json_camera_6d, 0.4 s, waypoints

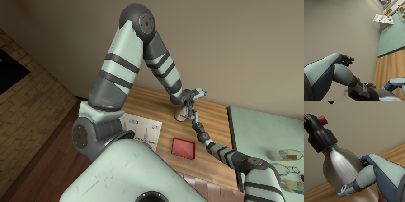R 241 69 727, -75 -46 48, 65 -64 40, 81, tips 14 -11 103, 18 88 104, 4 87 105, -10 87 103. L 265 -8 580, 39 32 86, -80 58 15, 81, tips 10 11 102, 18 -89 104, 3 -89 105, -11 -90 102. Base. Head 40 58. Camera 774, 0 -53 -85
{"right": {"position": [0.241, 0.069, 0.727], "rotation": [-0.122, -0.615, -0.779, 0.651, -0.642, 0.405], "gripper": 0.081, "thumb": [0.014, -0.011, 0.103], "index": [0.018, 0.088, 0.104], "middle": [0.004, 0.087, 0.105], "ring": [-0.010, 0.087, 0.103]}, "left": {"position": [0.265, -0.008, 0.580], "rotation": [0.450, 0.754, -0.479, -0.804, 0.576, 0.151], "gripper": 0.081, "thumb": [0.010, 0.011, 0.102], "index": [0.018, -0.089, 0.104], "middle": [0.003, -0.089, 0.105], "ring": [-0.011, -0.090, 0.102]}, "base": [0.000, 0.000, 0.000], "head": [0.695, 1.005]}

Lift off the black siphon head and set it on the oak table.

{"right": {"position": [0.241, 0.070, 0.728], "rotation": [-0.125, -0.618, -0.776, 0.653, -0.640, 0.404], "gripper": 0.072, "thumb": [0.009, 0.010, 0.105], "index": [0.017, 0.065, 0.107], "middle": [0.004, 0.076, 0.105], "ring": [-0.010, 0.080, 0.104]}, "left": {"position": [0.258, -0.002, 0.589], "rotation": [0.449, 0.753, -0.481, -0.850, 0.526, 0.029], "gripper": 0.081, "thumb": [0.013, 0.010, 0.103], "index": [0.018, -0.090, 0.104], "middle": [0.003, -0.089, 0.105], "ring": [-0.011, -0.090, 0.102]}, "base": [0.000, -0.001, -0.001], "head": [0.692, 1.004]}
